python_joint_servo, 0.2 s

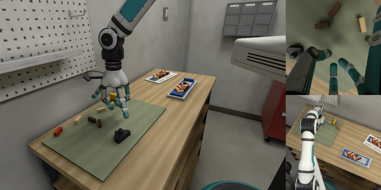R joints -68 56 80 5 41 121, 285 595 898, -4 6 -100, 55 -83 -7, 22, tips 0 -19 147, 111 -36 131, 12 16 147, -11 16 147, -113 -36 129. Torso joints 785. Base. Camera -266 585 1207, 88 -16 -45, -20 -98 -3
arm.servo_j([-1.186, 0.981, 1.396, 0.087, 0.724, 2.112])
arm.gripper.move(0.022)
arm.move_thumb(0.000, -0.019, 0.147)
arm.move_index(0.111, -0.036, 0.131)
arm.move_middle(0.012, 0.016, 0.147)
arm.move_ring(-0.011, 0.016, 0.147)
arm.move_little(-0.113, -0.036, 0.129)
torso.move(0.785)
base.move(0.000, 0.000, 0.000)

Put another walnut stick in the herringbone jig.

arm.servo_j([-1.252, 1.063, 1.257, 0.072, 0.753, 2.475])
arm.gripper.move(0.023)
arm.move_index(0.113, -0.037, 0.130)
arm.move_little(-0.112, -0.036, 0.129)
